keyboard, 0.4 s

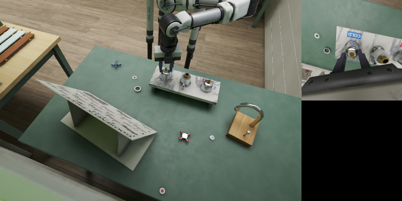R 68 585 552, 0 100 -1, 100 0 7, 36. Base. Camera 719, 0 84 54, 100 0 0

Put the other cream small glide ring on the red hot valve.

> a11 r31 w4 q3 z6
